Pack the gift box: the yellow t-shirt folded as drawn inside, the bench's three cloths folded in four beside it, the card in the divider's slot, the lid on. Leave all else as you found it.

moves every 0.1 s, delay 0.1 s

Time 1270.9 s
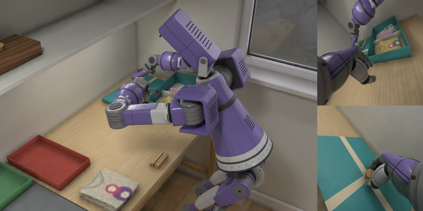C534 R470810765499600500401498511019t516531623i523567625m505563624r490540563e553746723 L486785681500600507492507401031t515476624i521431625m504430626r487430622e460733583

Rt502526490
Ri499484495r500500497
hold
hold
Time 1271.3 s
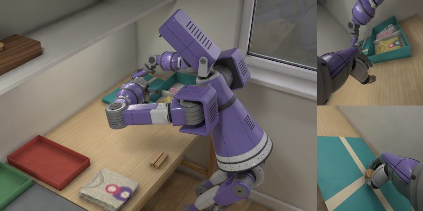C534 R470810765498600501401498511018t516532623i524567625m505563624r490540559e553746723 L486785681500600507492507401031t515476624i521431625m504430626r487430622e460733583

Rr500501498
hold
hold
Rr500501499
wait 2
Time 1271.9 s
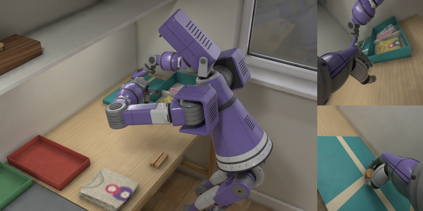C534 R470809765498600501401498511018t515532623i525567625m505563624r490542556e553746723 L486785681500600507492507401031t515476624i521431625m504430626r487430622e460733583

hold
hold
R500498500
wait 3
R500495500
R500490500500499500500
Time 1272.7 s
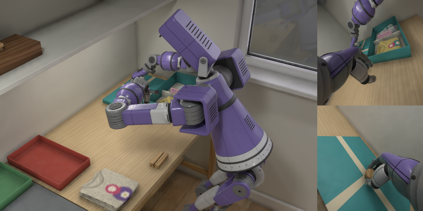C534 R470809765498600500401498511018t515532623i525567625m505563624r490542556e553745723 L486785681500600507492507401031t515476624i521431625m504430626r487430622e460733583

R500485500
R500482500500498500500
R500479500500497500500
R499478500
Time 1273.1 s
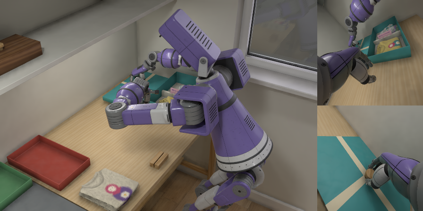C534 R470803765499600501400498508018t515532623i525567625m505563624r490542556e554743724 L486785681500600507492507401031t515476624i521431625m504430626r487430622e460733583

R500478500499498500500t502526490i496484495m501487495r499501500
R501479500499497500500
R501479500e503488505
R501479500500498500500
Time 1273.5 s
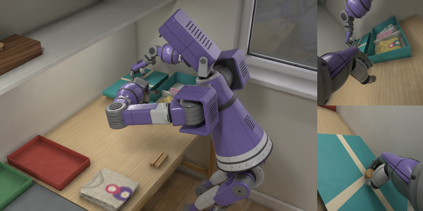C534 R470794765498600500400498505018t516532623i524567625m506563625r489543556e555740726 L486785681500600507492507401031t515476624i521431625m504430626r487430622e460733583

R502479499
R504480499
R505481498
R505483498
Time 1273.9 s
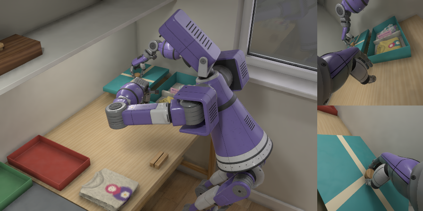C534 R471786765498600500400498503018t516532623i524567625m507563625r489543556e558736728 L486785681500600507492507401031t515476624i521431625m504430626r487430622e460733583

R505486498
R504490498
R502494499
hold
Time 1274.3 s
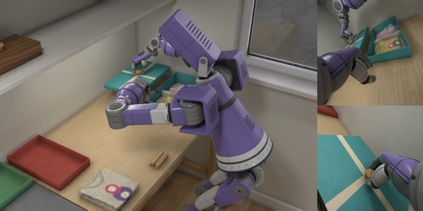C534 R473781764498600500400498503018t516532623i524567625m507563625r489543556e561734729 L486785681500600507492507401031t515476624i521431625m504430626r487430622e460733583

hold
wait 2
R506499500
R513499499
R520499498501501500500
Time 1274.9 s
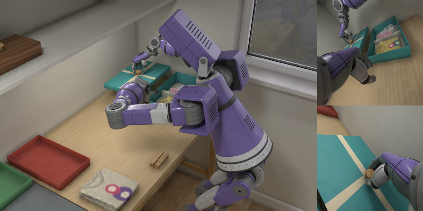C534 R473781764498600500400498503018t516532623i524567625m507563625r489543556e562734729 L486785681500600507492507401031t515476624i521431625m504430626r487430622e460733583

R524499496
R526500496501501500500
R528500495
R528499494501501500500
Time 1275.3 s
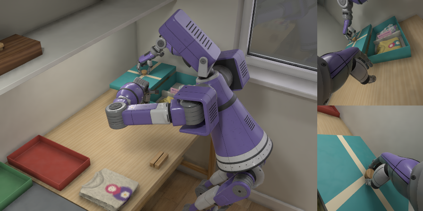C534 R481781763498600501400498504018t516532623i524567625m507563625r489543556e574734732 L486785681500600507492507401031t515476624i521431625m504430626r487430622e460733583

R528499494
R527499492
R526499491500500500500t501525490i497483495e530490499
R526500490e530487498
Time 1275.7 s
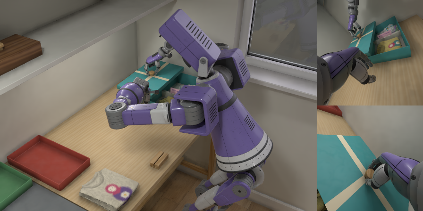C534 R494781761498600503400498506018t516532623i524567625m507563625r489543556e588732732 L486785681500600507492507401031t515476624i521431625m504430626r487430622e460733583

R526500490e528489497
R526500490
R526500489500501499500
R526500489
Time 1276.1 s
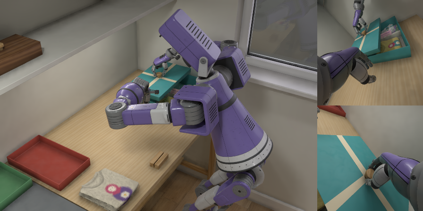C534 R505781757498600503400498506018t516531623i524567625m507563625r489543556e600727731 L486785681500600507492507401031t515476624i521431625m504430626r487430622e460733583

R526501488500500500500
R526501489
R526502488
R526503489
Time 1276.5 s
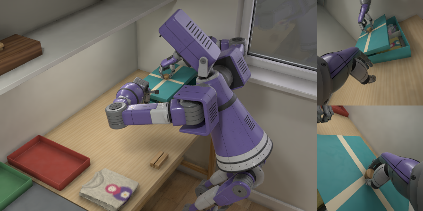C534 R515782752498600504400498506018t516531623i524567625m507563625r489543556e611722728 L486785681500600507492507401031t515476624i521431625m504430626r487430622e460733583

R525504488
R523505489
R520506491
R516506493
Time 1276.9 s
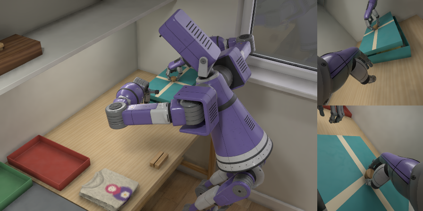C534 R526784747498600504400498506018t516531623i524567625m507563625r489543556e619717724 L486785681500600507492507401031t515476624i521431625m504430626r487430622e460733583

R511504495
R506502497
R502500499
hold
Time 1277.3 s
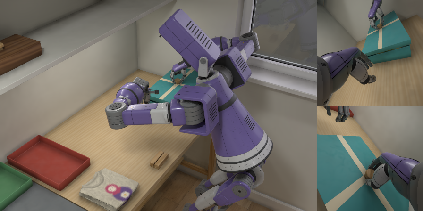C534 R531786745498600504400498506018t516531623i524567625m507563625r489543556e623714722 L486785681500600507492507401031t515476624i521431625m504430626r487430622e460733583

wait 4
R500500500
hold
hold
hold
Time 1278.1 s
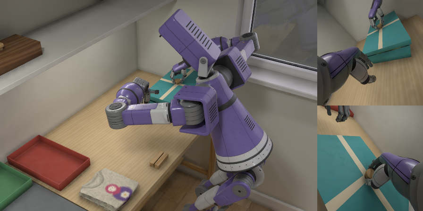C534 R531786745498600504400498506018t516531623i524567625m507563625r489543556e623714722 L486785681500600507492507401031t515476624i521431625m504430626r487430622e460733583

R500500500
R500501500
R501503501
R501503501
R501503501
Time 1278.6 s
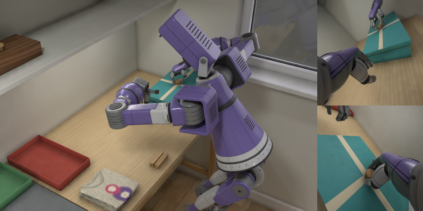C534 R532787745499600504400498506018t516531623i524567625m507563625r489543556e623714722 L486785681500600507492507401031t515476624i521431625m504430626r487430622e460733583

R500503500
R500504500
R500504500
R500504500
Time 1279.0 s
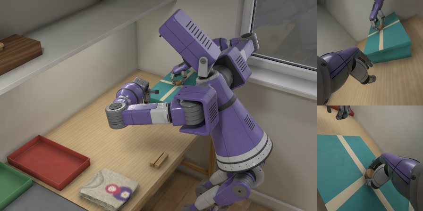C534 R532789745498600504400498506018t516531623i524567625m507563625r489543556e622714722 L486785681500600507492507401031t515476624i521431625m504430626r487430622e460733583

R500503500
R500503500
R500503500t500525490i497483494
R500504500
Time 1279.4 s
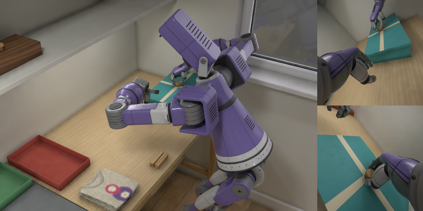C534 R532791745498600504400498506018t516531623i524567625m507563625r489543556e622715723 L486785681500600507492507401031t515476624i521431625m504430626r487430622e460733583

R500503500
R500502500
R500501499
hold
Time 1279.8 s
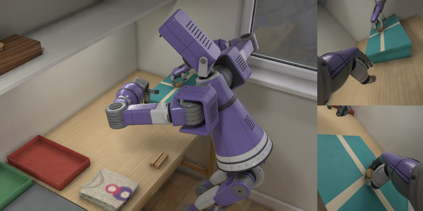C534 R532792746498600504400498506018t515531623i524567624m507563625r489543556e621715723 L486785681500600507492507401031t515476624i521431625m504430626r487430622e460733583

hold
R500499500
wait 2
R500500500
R500501500
R500502500
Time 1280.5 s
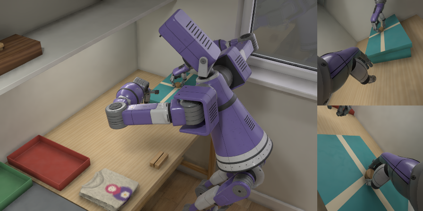C534 R532792745498600504400498506018t515531623i524566624m507563625r489543556e621715723 L486785681500600507492507401031t515476624i521431625m504430626r487430622e460733583

R500502500
R500502500
R500502500
R500502500
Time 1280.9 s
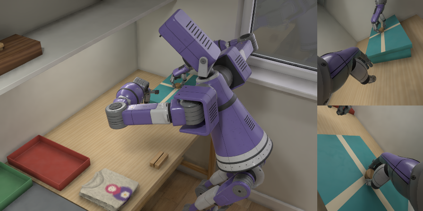C534 R532793745498600504400498506018t515531623i524566624m507563625r489543556e621716723 L486785681500600507492507401031t515476624i521431625m504430626r487430622e460733583

hold
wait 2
R500500500
hold
R500501500
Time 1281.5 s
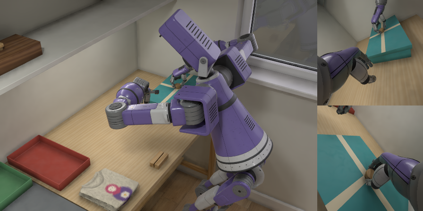C534 R532794745498600504400498506018t515531623i524566624m507563625r489543556e621716723 L486785681500600507492507401031t515476624i521431625m504430626r487430622e460733583

R500501499
R500502499
hold
R500502500
R500503500
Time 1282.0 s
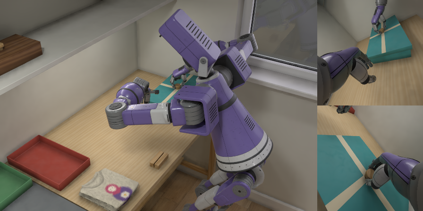C534 R532795745499600504400498506018t515531623i524566624m507563625r489543556e621716724 L486785681500600507492507401031t515476624i521431625m504430626r487430622e460733583

hold
R500504500
hold
R500504500500500500500
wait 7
Rt501520493i498487496m499489495
Rt500508498i499495499m500496499
Rt500499500i500501500m500501500
Rt500499500
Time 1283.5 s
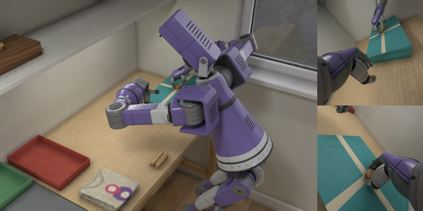C534 R532795745499600504400498506020t515530623i524567624m506563625r489543556e620716724 L487784681500600507492507401031t515476624i521431625m504430626r487430622e460733583

Rt500498500i500502500m500502500
Rt500497500i500503500m500503500
R501503500t500493501i500506501m500507500r500500501
Rt500485502i500515501m501516500r500498505
Rt500477502i500523501m500521500r500499505
Rt500475501i499523500m500513500r501499505
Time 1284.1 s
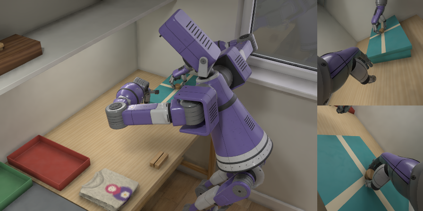C534 R531795745498600504400498506031t515526623i524572625m506572625r489542558e620716724 L486785681500600507492507401031t515476624i521431625m504430626r487430622e460733583

Rt501477500i499510499m500504500r501499505
Rt501483499i500497500
Ri501491500r500499503
hold
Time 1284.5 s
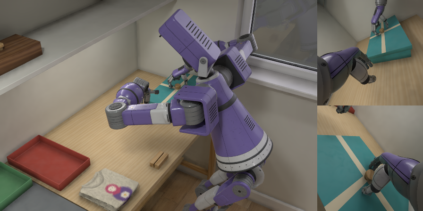C534 R531795745499600504400498506067t515506624i523592625m507584625r490541564e620716724 L486785681500600507492507401031t515476624i521431625m504430626r487430622e460733583

Rt500498500i500496500
Rt500507501i500496500m500496499
Rt501522500i499491500m499491498r500500497
Rt502535497i499485499m499486497
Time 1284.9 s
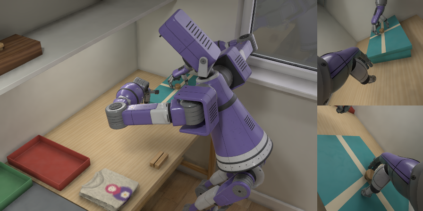C534 R532795745499600504400499506066t515502624i524584625m507581625r490540566e620716724 L486784681500600507492507401031t515476624i521431625m504430626r487430622e460733583

Rt501530497m500491499r500500497
Rt500498500i501507500m500509502r500500503
R500502500t499481502i501512501
R501501500t499477502i501515501r500500503
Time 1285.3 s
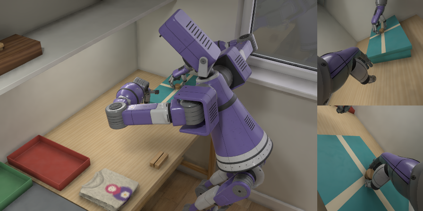C534 R531795745499600504400498506037t516525623i523576625m506577625r490540565e620716724 L486785681500600507492507401031t515476624i521431625m504430626r487430622e460733583

Rt499482501i500506501
R501501500t499487500i500501500
Ri500498500
R501500500
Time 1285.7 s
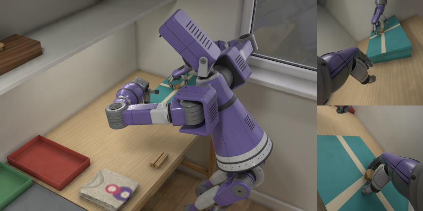C534 R532795745499600504400499506065t514504625i524585625m506583625r490540566e620716724 L486785681500600507492507401031t515476624i521431625m504430626r487430622e460733583

Rt501500500
Rt501504500
Rt501507500
Rt500507500
Rt500506500
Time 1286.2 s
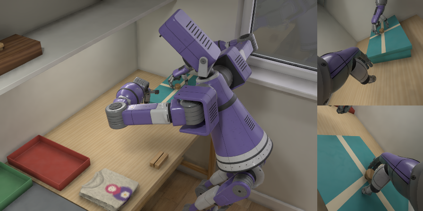C534 R532795745499600504400499506063t515506624i524584625m506583625r490540566e621716723 L486784681500600507492507401031t515476624i521431625m504430626r487430622e460733583

Rt500505500
Rt500504500
hold
Rt500503500
Rt500502500
hold
Rt500501500
hold
R500499500t500498500i500501500m500502500 Lt500502500i500497500m500498500r500498500
R500495500t500493500i500505500m500506500 L500498500t500508500i500492500m500492500r500492500
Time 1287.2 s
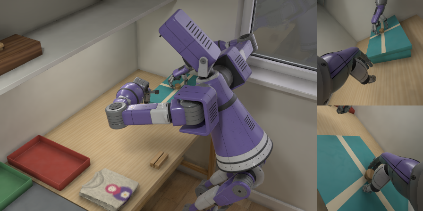C534 R532795745499600504400499506057t515512624i524584625m506583625r490540566e621716724 L486785681500600507492507401031t515476624i521431625m504430626r487430622e460733583

R500489500 L499496499t500513500i500487500m500487500r500488500
R500482500 L499494498t500512500i500488500m500488500r500488500
R500478500t500498500 L500493496t500508500
R500477500 L500492495
